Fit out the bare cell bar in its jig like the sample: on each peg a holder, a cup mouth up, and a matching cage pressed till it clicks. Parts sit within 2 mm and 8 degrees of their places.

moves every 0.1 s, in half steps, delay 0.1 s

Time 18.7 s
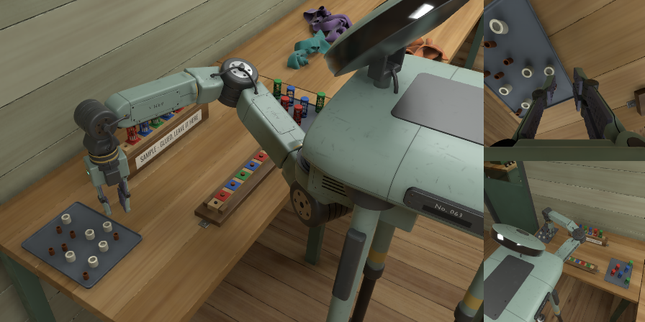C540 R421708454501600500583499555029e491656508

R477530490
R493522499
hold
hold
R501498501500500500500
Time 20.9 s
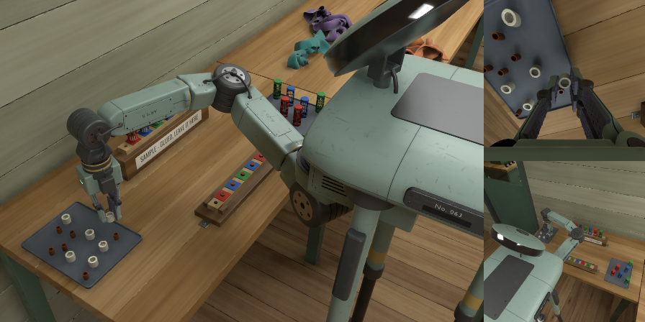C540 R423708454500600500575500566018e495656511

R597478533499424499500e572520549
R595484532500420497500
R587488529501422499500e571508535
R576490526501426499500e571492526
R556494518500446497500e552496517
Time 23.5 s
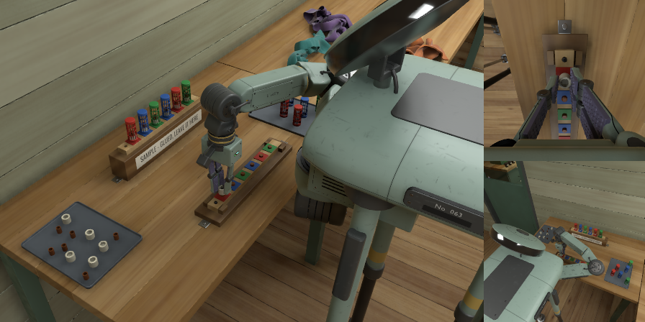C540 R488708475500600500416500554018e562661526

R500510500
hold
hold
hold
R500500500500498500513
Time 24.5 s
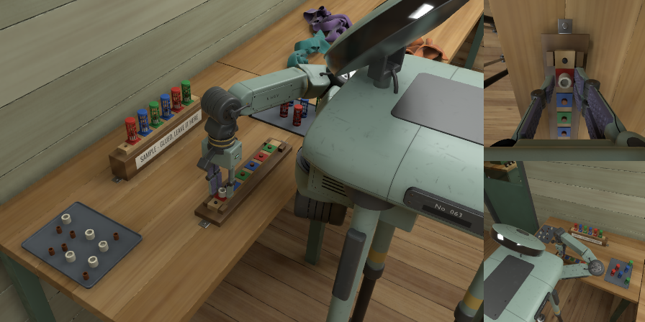C540 R488710475500600500416500554031e562661526

R500490500
R500474500
R488464495500502500504
R468468487501504499500
R441476479501508499500
R416486470500512500500
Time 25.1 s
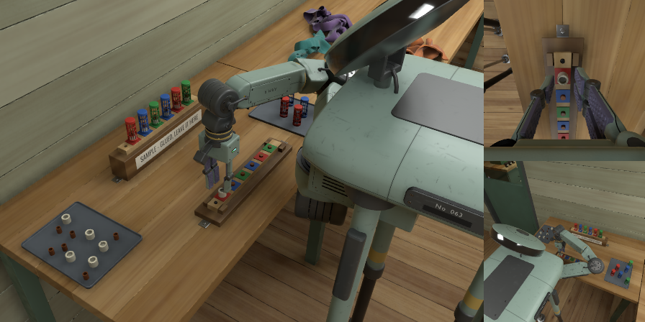C540 R483703473500600500417500555035e553654525

R403494464499516501500
R397498461500518500500
R397500461501520501500e380496486
R405502465500522503500e392512486
R425504473500518503500
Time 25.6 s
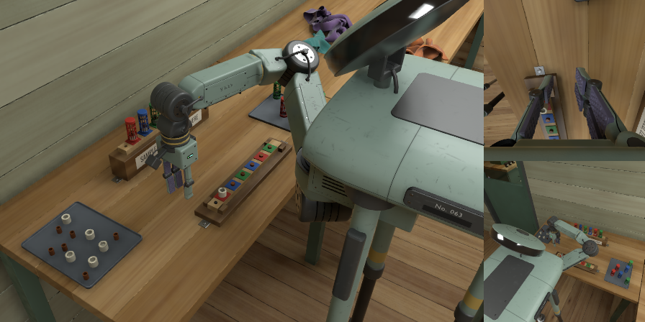C540 R458702464501600500426501568035e524649521

R448502480500512503500
R462502485500508503500
R468504490499508501500
R458504487500510500500
R438504476500514500500e433526482
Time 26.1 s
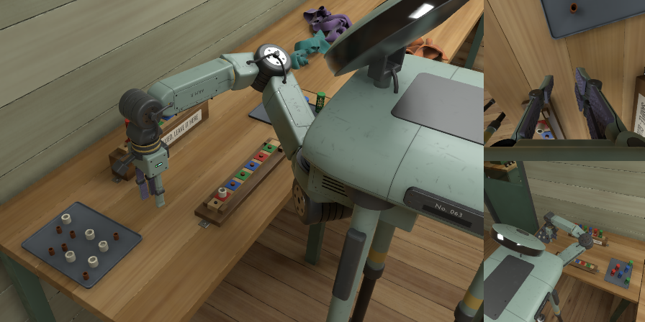C540 R445702460501600500434501575035e512648517

R420506469501518501500e416530473
R409510466500520503500
R408510465500520503500
R410512465500518500500
R413518468501516501500
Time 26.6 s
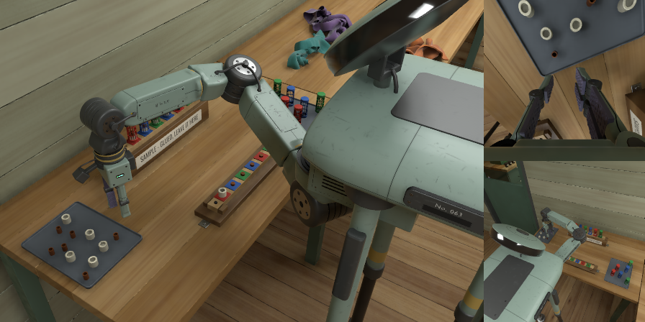C540 R424704451501600500447501585035e491652507

R422522473500512503500
R441526479500508503500
R467532489
R486528495500502503500
hold
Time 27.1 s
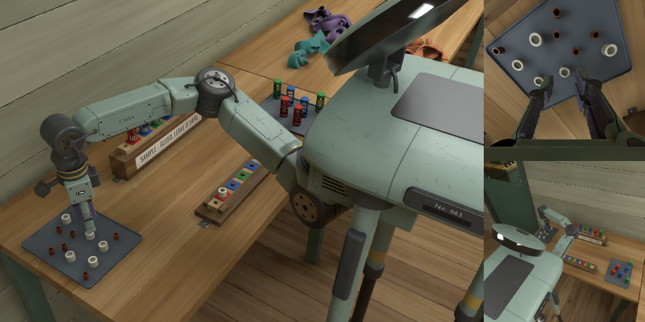C540 R409711446501600500454500589035e481656499

R500502500
hold
hold
hold
R500510500
R500520500
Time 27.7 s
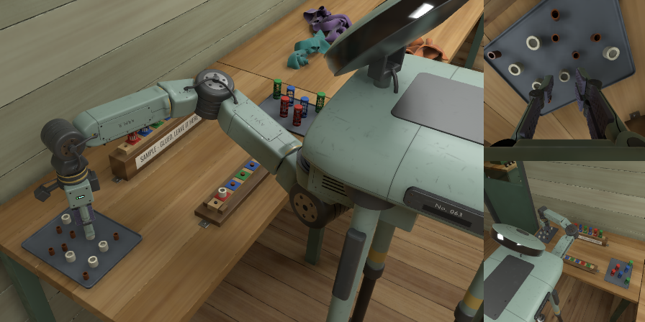C540 R409712446500600500454500589035e481656500

R500528500
R500528500
R500520500
hold
R500500500
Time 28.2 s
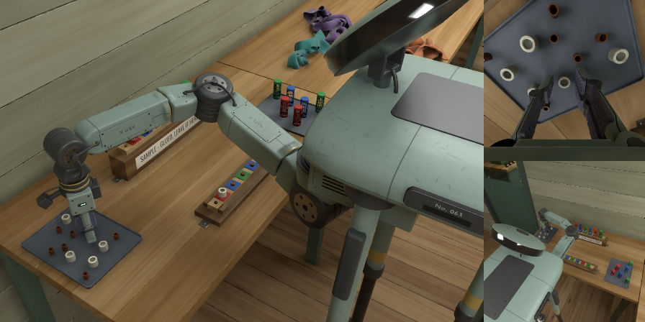C540 R409718446500600500454500589035e481659500

R500498500500500500478
hold
hold
hold
hold
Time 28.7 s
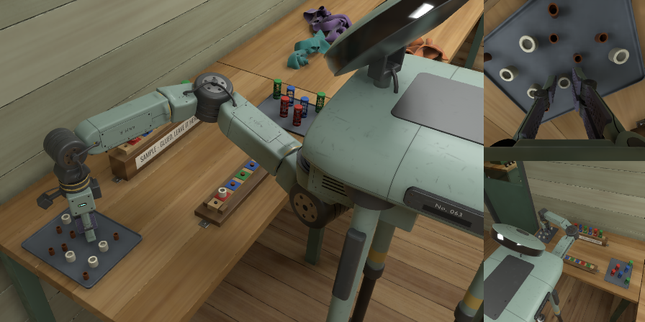C540 R409718446500600500454500589019e481658500

hold
R500498500
R500480500500500500494
R506460503
R529454513500496500500
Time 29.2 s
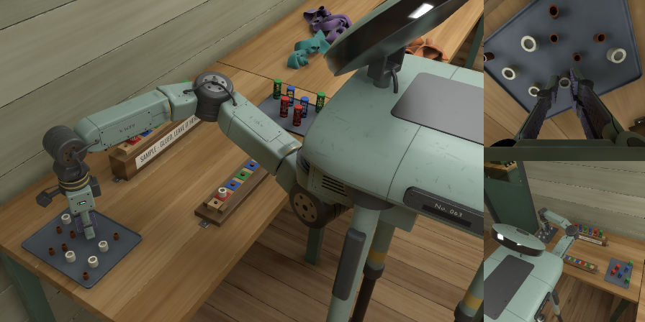C540 R409714446500600500454500589018e481656500

R555458525500494500500
R577464537500490500500
R590472541500486497500
R599478546500482497500
R600482547500482497500
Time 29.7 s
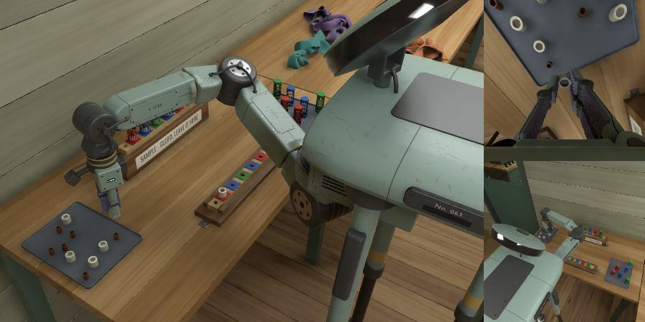C540 R429705455499600500445499584018e499652512

R600486547500480497500
R599490546500480497500
R599492546500480497500
R600492547500478497500
R599492546500478497500
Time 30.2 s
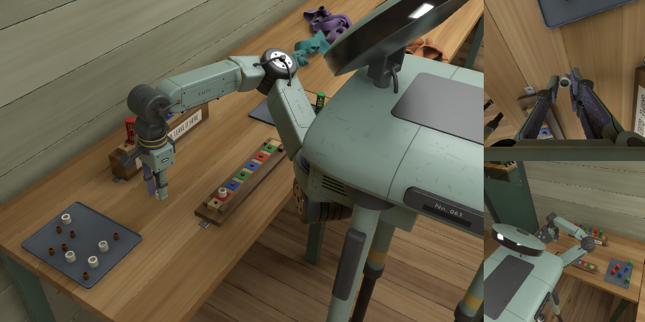C540 R455702467499600500431499572018e525654523

R597494545500480497500e599534525
R594496545500482497500e608518514
R591498542500482497500e616502502
R590498541500484497500e619500494
R586502539499486499500e620502484
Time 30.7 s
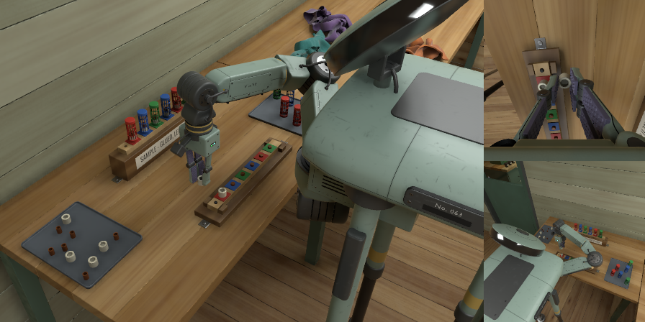C540 R479701478499600501420499560018e554658526

R577508537499488499500e608506479
R568514532500490497500e598502475
R546524520e570496477
R522526509e536496487
R507520504e512500495
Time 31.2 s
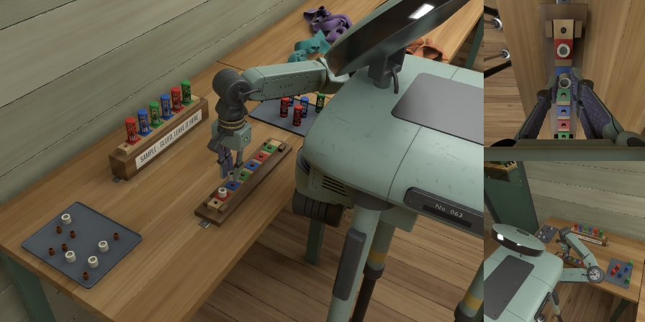C540 R494705485500600500416500554018e576658521

hold
hold
hold
R499502499
R499506499
R500510500
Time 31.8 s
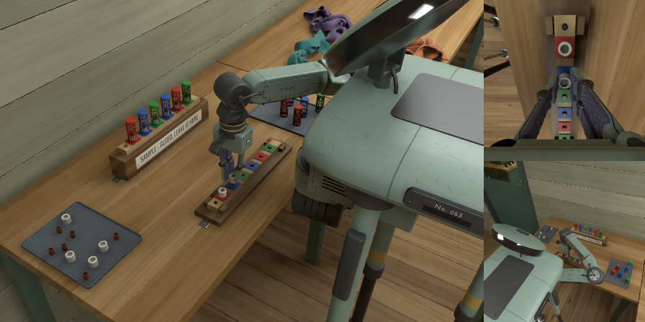C540 R494706485501600500416500554018e576658521

R500512500
R500512500
R500512500
R500510500
hold
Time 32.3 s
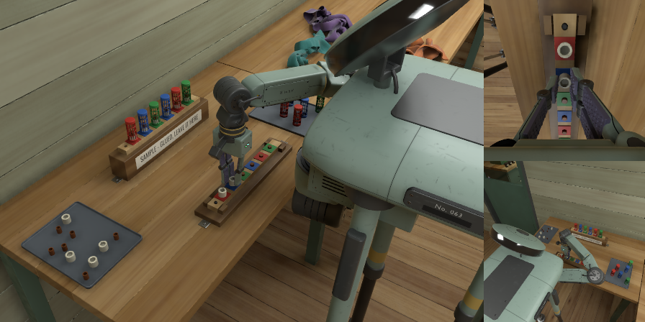C540 R494709485501600500416500554018e576660521

hold
R500500500500500500513
hold
hold
hold
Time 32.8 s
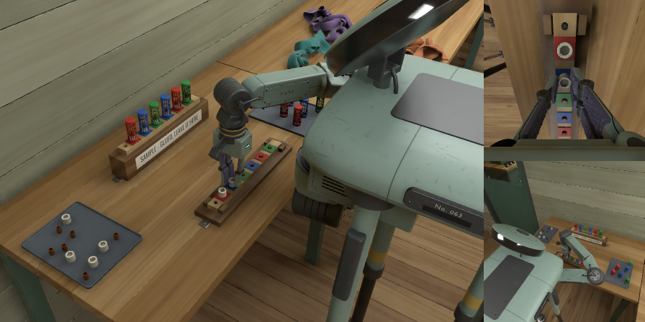C540 R494710485500600500416500554025e576660521

hold
hold
R500498500
R500482500
R496464496500500500504
R478462483
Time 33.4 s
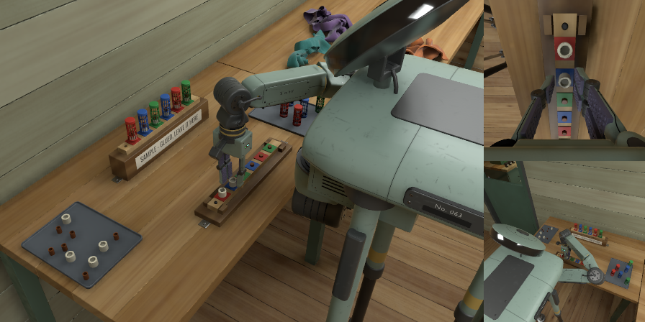C540 R494707485500600500416500554031e575658521

R457472467
R432484450
R418492439
R409496431e362482513
R406498428e357492506
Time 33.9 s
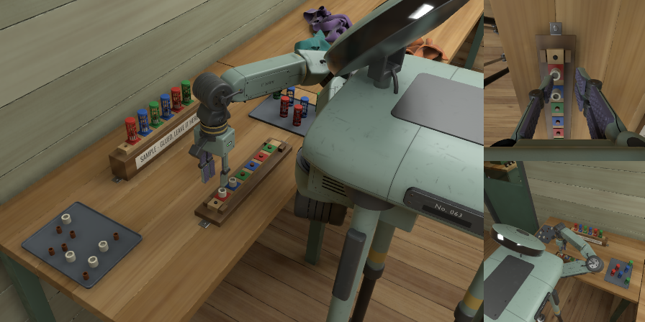C540 R479702474501600500416501554035e549648523

R407502430e360504497
R408504428500500503500e362512489
R408506428
R409506431e382498464
R409506431e382518461
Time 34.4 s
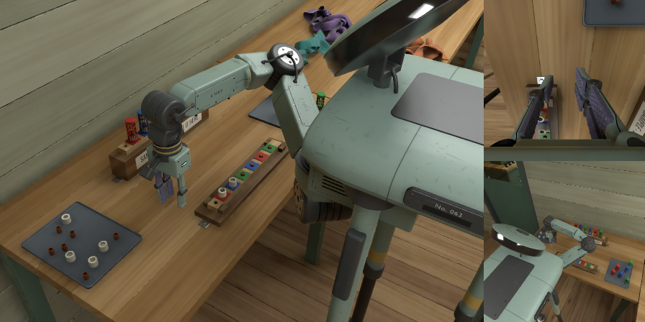C540 R455702455501600500416500554035e514648518

R410508430e386526456
R410510432
R415510436
R419510438
R422514440
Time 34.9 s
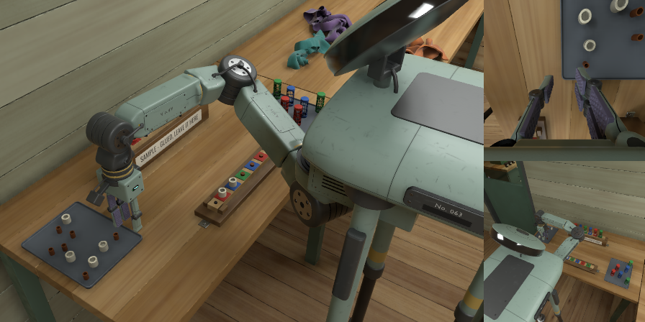C540 R432704437501600500416501554035e488651504

R428520446
R437524454
R457530470
R477532484
R491524498
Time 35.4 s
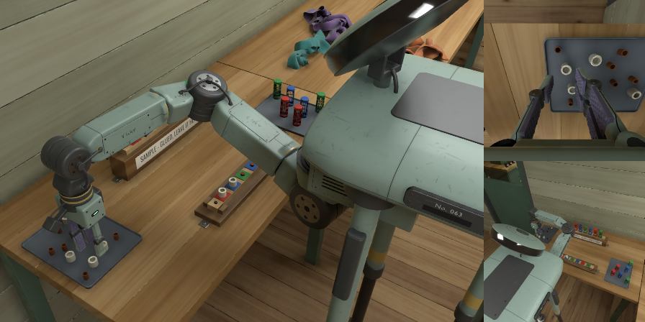C540 R416710425501600501416500554035e476655492

R497510500
hold
hold
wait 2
R500508500
R500520500
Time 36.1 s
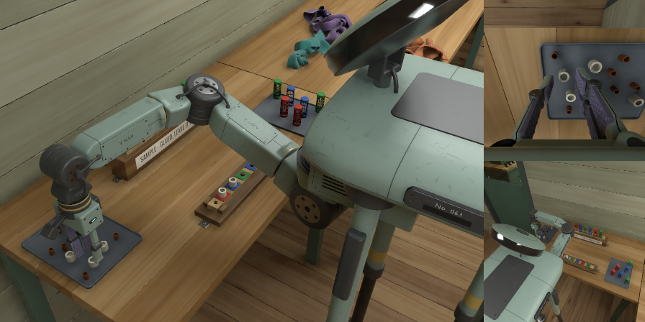C540 R416712425500600500416500554035e475656493

R500528500
R500530500
R501518499
hold
R500500500
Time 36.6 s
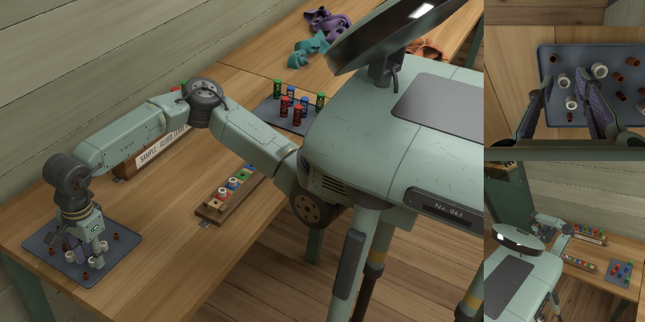C540 R416718425500600500416500554035e475658493

R500500500500500500478
hold
hold
hold
hold
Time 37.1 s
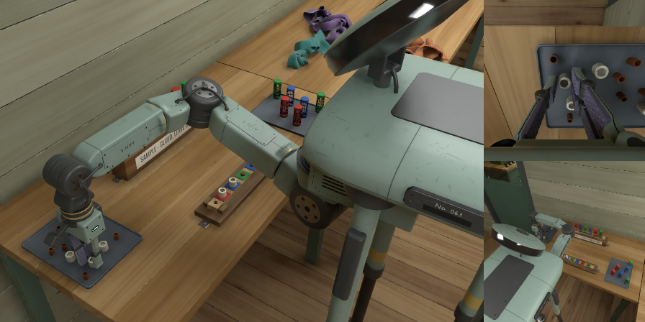C540 R416718425500600500416500554019e475658493

hold
R500496500
R501478501500500500494
R506460505
R524452521
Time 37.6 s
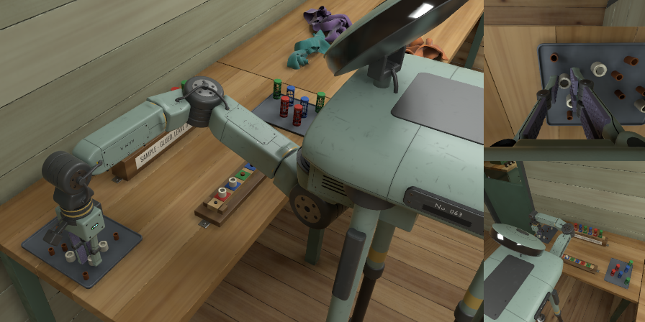C540 R416714425500600500416500554019e476656493

R547456540
R568464559
R580472567
R587480573
R586486572
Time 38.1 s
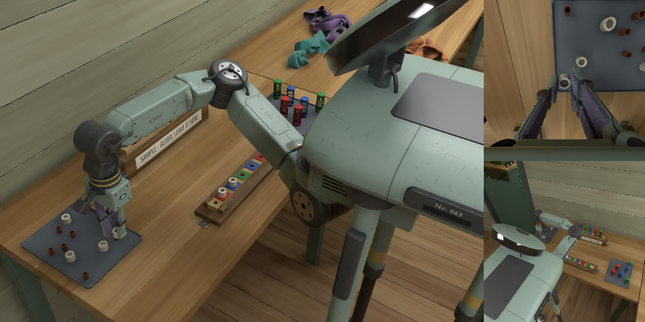C540 R433705440499600500416499554019e493651508

R589488572
R589490572
R587492573e602518551
R587494573
R587494573
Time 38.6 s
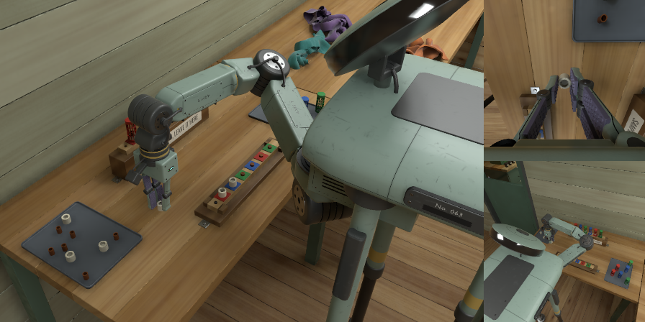C540 R457702459499600500416499554019e520654522

R587494573
R586494572
R584494571e631502505
R584496568e631500495
R584498568e634498483
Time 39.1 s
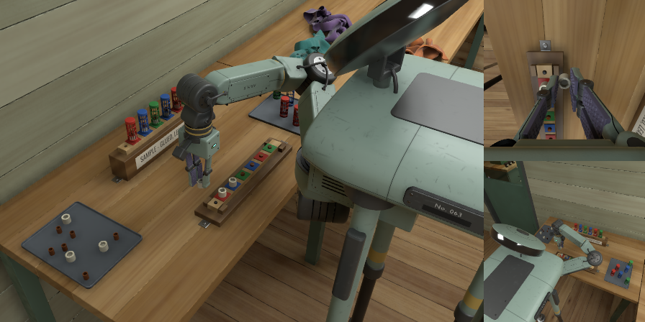C540 R479701478499600500416499554018e553658526

R578500565e628502475
R574502564e621496464
R570508557e607498459
R562514551e587512466
R541524535e556524480
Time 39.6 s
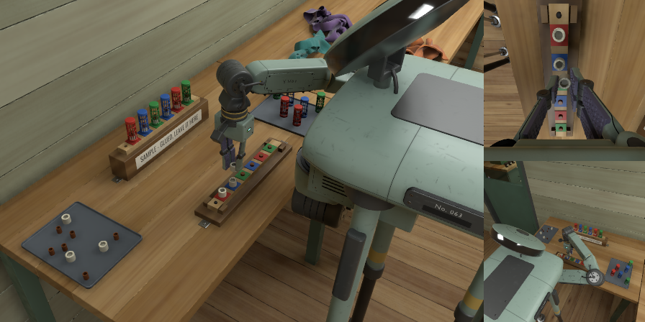C540 R498702493500600500416500554018e583659517

R518528516
R506522505
hold
hold
hold
R499502499
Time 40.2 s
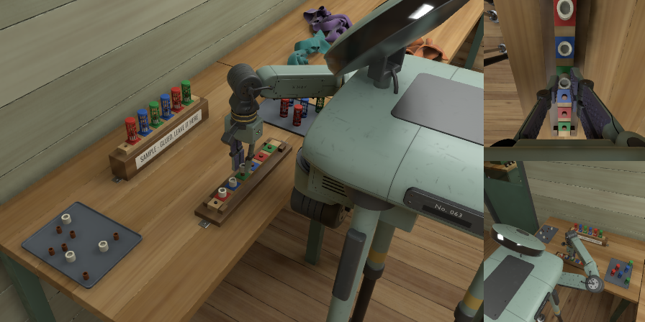C540 R501706495500600500416500554018e587662517

R499506499
R500510500
R500512500
R500512500
R500512500
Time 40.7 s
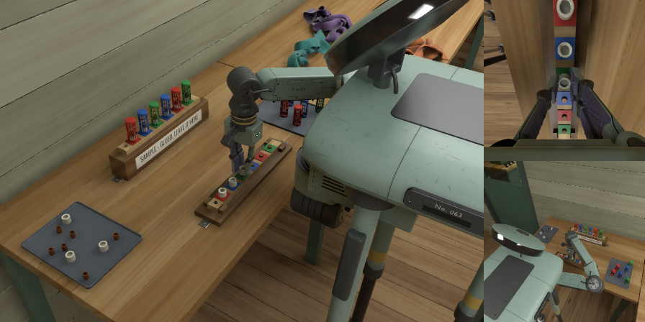C540 R500708495500600500416500554018e587664517

R500510500
hold
hold
R500500500500500500512
hold
hold
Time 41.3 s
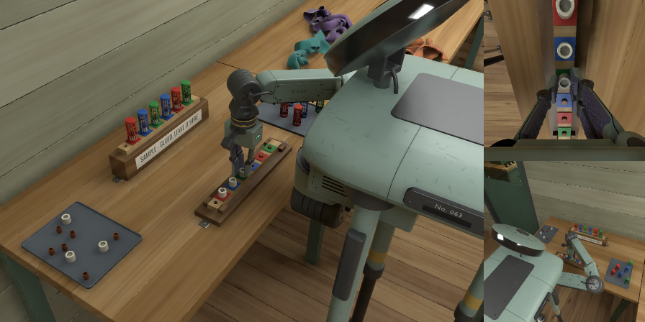C540 R500710495500600500416500554020e587664517

hold
R500498500
R500482500
R496466499500500500504
R481464488
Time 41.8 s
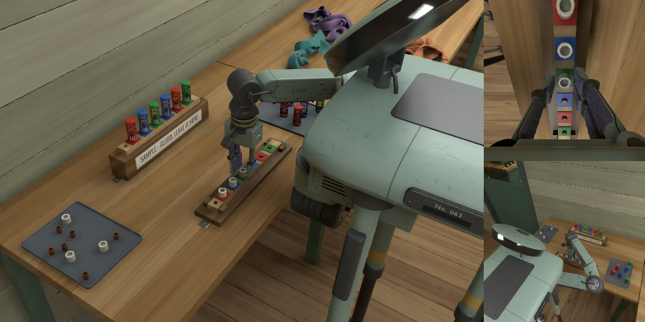C540 R500707495500600500416500554031e586662517

R465472474
R441482458
R425488446
R415496439
R412498437
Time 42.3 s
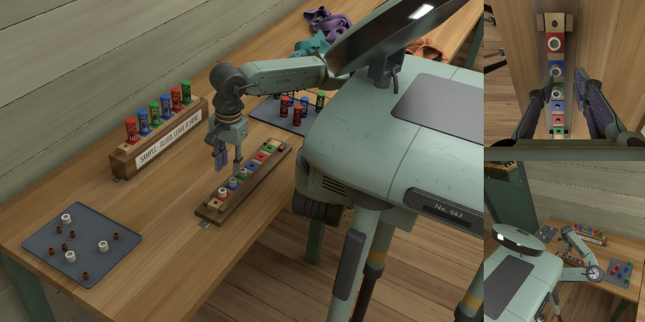C540 R487701486500600501416500554035e565651522

R413500438e380480513
R412502437e372498511
R410504435e375496501
R413504438e379504494
R412504437e375518490
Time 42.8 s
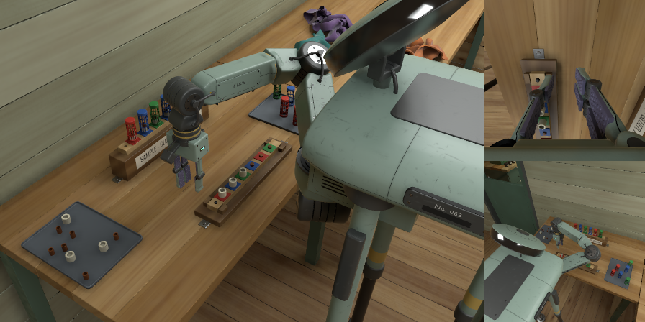C540 R464702469501600500416500554035e532648522

R413508438
R413508438
R416506441
R419508443
R423510445
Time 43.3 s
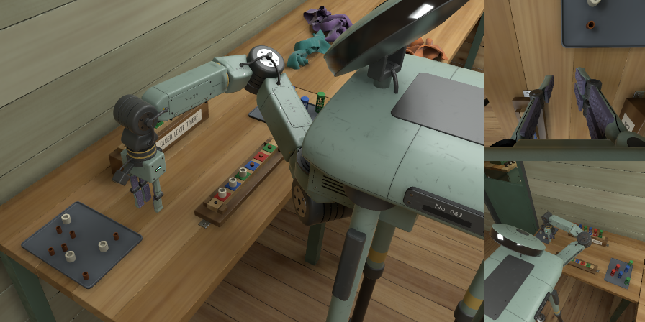C540 R441703453501600500416501554035e504648513

R425512446
R428514449
R431518451
R441524461
R460528475
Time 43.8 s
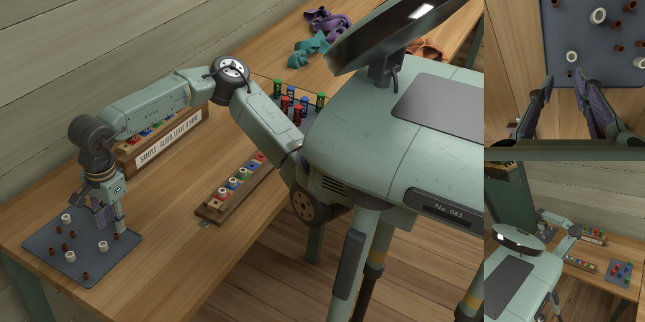C540 R423707439501600500416500554035e485650501

R482530490
R494520497
hold
hold
hold
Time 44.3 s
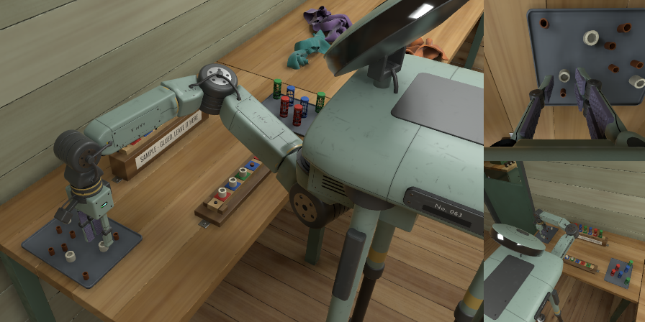C540 R419712436500600500416500554035e483652500

hold
R500510500
R500520500
R500528500
R500528500
R500520500
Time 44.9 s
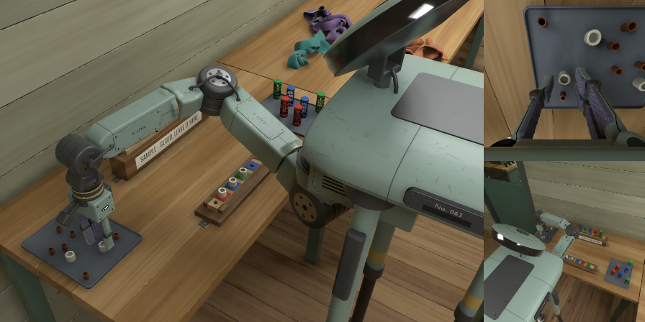C540 R419716437500600500416500554035e483654500

hold
hold
R500500500500500500478
hold
hold
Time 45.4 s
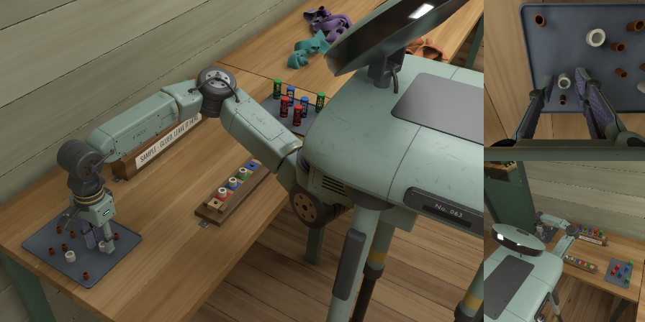C540 R419718437500600500416500554032e483655500

hold
hold
hold
R500496500
R501478501
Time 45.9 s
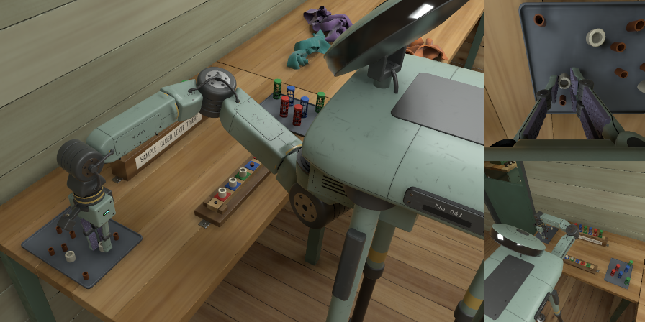C540 R419718437500600500416500554018e483655500

R507460507
R528452523
R550454540
R572464557
R583474566
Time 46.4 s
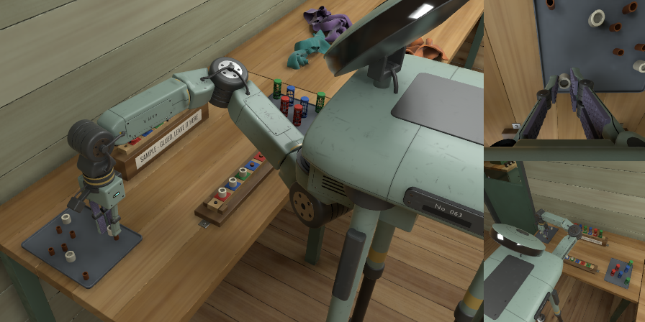C540 R428707444499600500416499554018e493649507

R590482570
R592484572
R592488572
R592490572
R592492572
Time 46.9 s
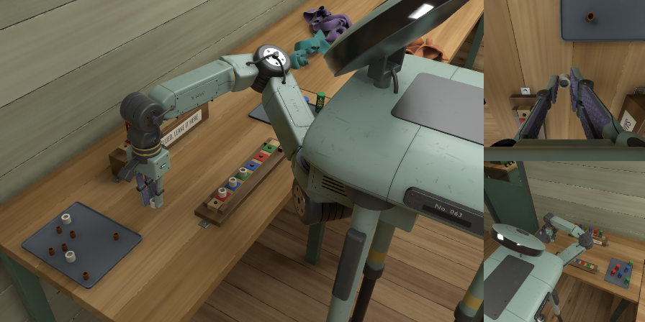C540 R452703462499600500416499554018e521649521

R592494572
R592494572
R592494572
R592494572
R589494569e626520492
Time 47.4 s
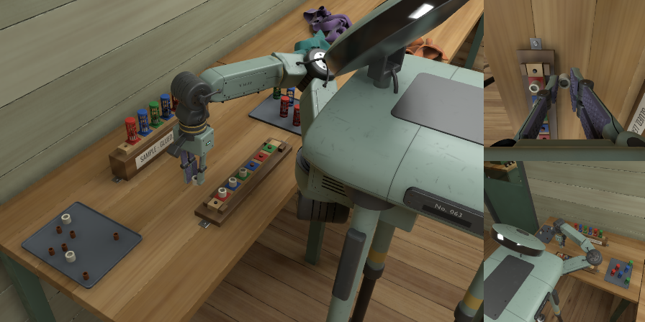C540 R475701481499600500416499554018e553656526

R587496571e626506476
R584496568e622508470
R581500562e615500459
R578504560e607502453
R572508557e595494448
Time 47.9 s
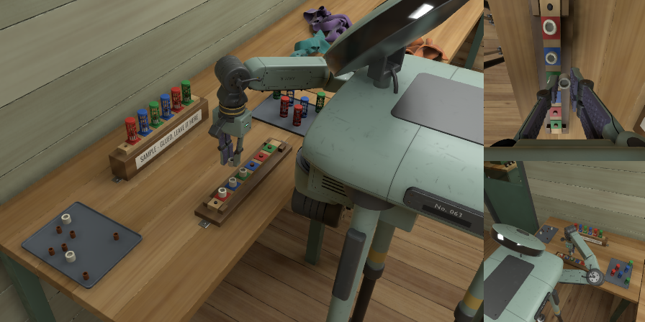C540 R497701498500600500416500554018e584658517

R562514551e577500454
R540522533e547508472
R521528516500500500500e525516487
R506520505
hold
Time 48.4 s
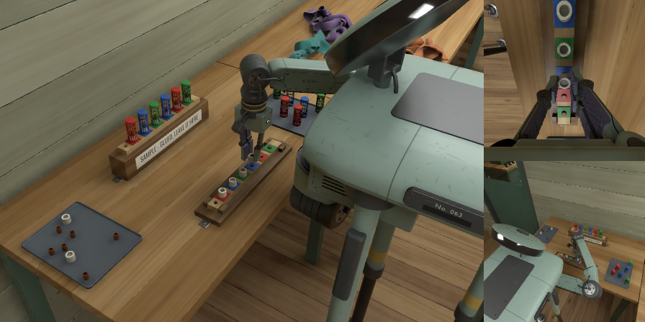C540 R507706505500600500416500554018e596660510

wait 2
R500502500
R500508500
R500512500
R500512500
R500510500
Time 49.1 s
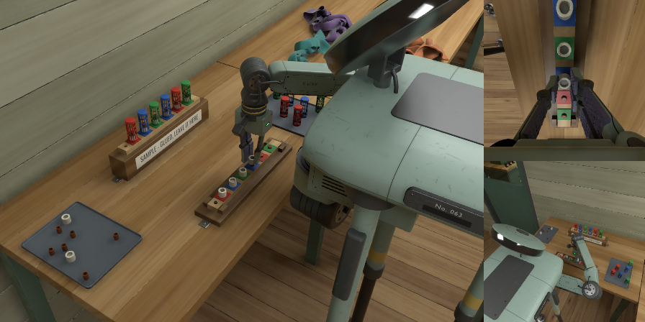C540 R507708505500600500416500554018e596661510

R500510500
R500508500
hold
hold
hold
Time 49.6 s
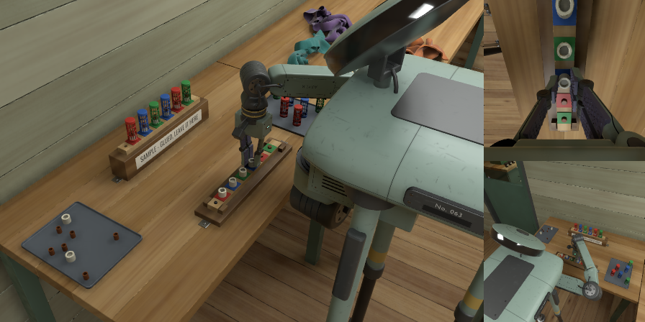C540 R507710505500600500416500554018e596662510

R500500500500500500512
hold
hold
hold
hold
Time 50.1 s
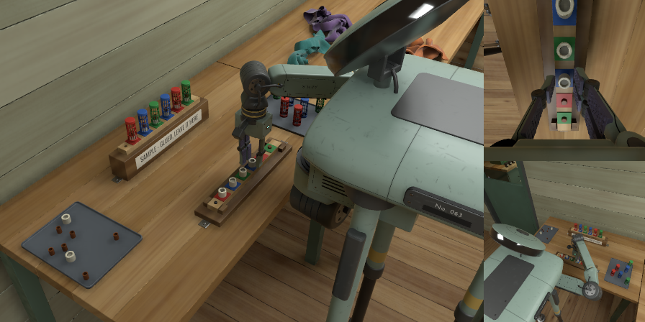C540 R507710505500600500416500554031e596662510

hold
R500490500
R499474499
R488464495500500500505
R470468489
R444478479
